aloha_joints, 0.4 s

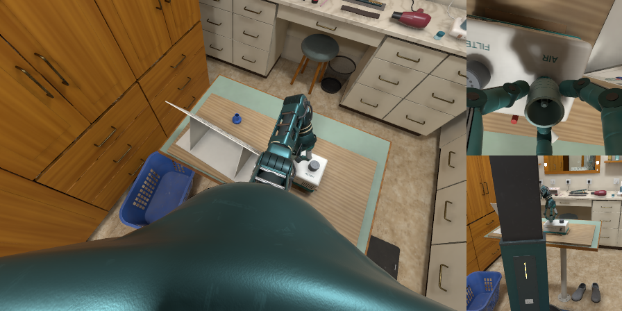R joints 14 38 53 -37 -106 -71, 520 -175 142, 1 1 -100, 63 78 1, 40, tips 0 -28 152, 25 14 152, -25 14 152. Torso joints 813. Base. Head 9 63. Camera 93 9 894, 45 7 -89, 15 -99 0
[0.246, 0.655, 0.930, -0.645, -1.854, -1.234, 0.27, 0.000, -0.028, 0.152, 0.025, 0.014, 0.152, -0.025, 0.014, 0.152, 0.813, 0.000, 0.000, 0.000, 0.150, 1.098]

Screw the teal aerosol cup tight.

[0.250, 0.415, 1.353, -0.596, -1.406, -2.105, 0.36, 0.000, -0.035, 0.152, 0.031, 0.018, 0.152, -0.030, 0.017, 0.152, 0.813, 0.000, 0.000, 0.000, 0.149, 1.098]
